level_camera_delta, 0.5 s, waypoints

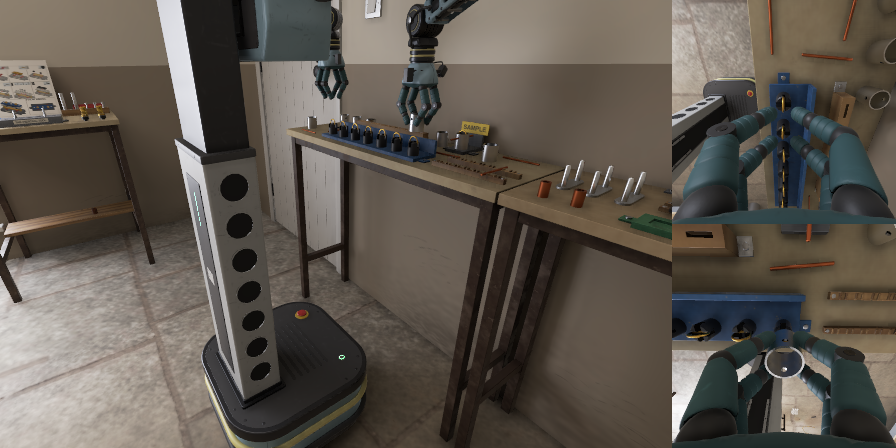R 207 140 925, 0 100 1, 59 0 -81, 17, tips 19 -16 131, 19 17 131, -19 16 130, -19 -14 131. L -15 103 1246, 0 100 0, 83 0 56, 13, tips 19 15 131, 19 -15 131, -19 -15 131, -19 16 131. Base. Camera 1063, -1 43 90, 100 1 0

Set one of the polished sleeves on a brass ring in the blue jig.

R497513501500497501485t499509497i500485494m500488495r500513495 L500500500500500500499t500500500i500500501m500500500r500500500 B500500500
